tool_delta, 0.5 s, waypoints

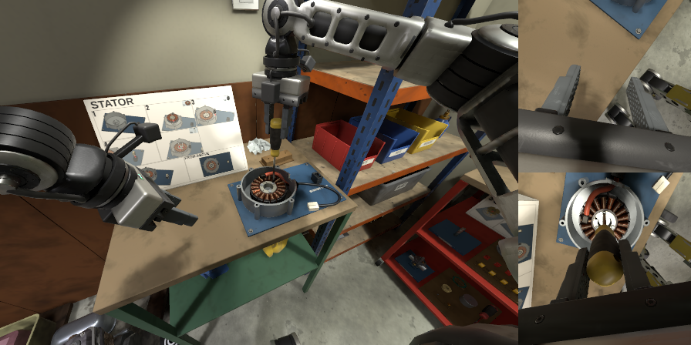R 43 193 387, 0 100 -2, 80 -1 -60, 32. L -150 270 208, 33 88 35, 73 0 -68, 54. Base. Head -14 40. Camera 420, 0 64 76, 100 0 0

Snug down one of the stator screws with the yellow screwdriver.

R500501504502499622490 L500500500500500500500 B500500500
